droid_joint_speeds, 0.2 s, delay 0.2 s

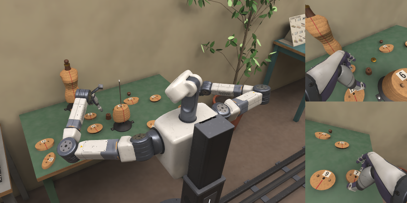R joints 103 90 -114 124 62 -37 66, 491 -328 842, 13 41 -90, 98 -19 5, 52, tips 15 1 125, 15 93 126, 6 44 74, -10 40 66, -22 39 59. L joints 68 53 -54 95 77 -64 38, 632 221 929, -2 -42 -91, -99 10 -2, 57, tips 15 2 124, 14 -95 126, 6 -44 74, -10 -40 66, -21 -39 60. Torso joints 567. Base. Camera -626 592 1889, 69 -42 -59, -51 -86 1

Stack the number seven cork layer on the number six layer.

[0.00, 0.02, 0.00, 0.00, 0.01, 0.01, -0.02, 0.46, 0.000, 0.000, 0.000, 0.000, 0.000, 0.000, 0.000, 0.000, 0.000, 0.000, 0.000, 0.000, 0.000, 0.000, 0.000, 0.00, 0.00, 0.00, 0.01, 0.00, 0.00, 0.01, 0.41, 0.000, 0.000, 0.000, 0.000, 0.000, 0.000, 0.000, 0.000, 0.000, 0.000, 0.000, 0.000, 0.000, 0.000, 0.000, 0.000, 0.000, 0.000, 0.00]
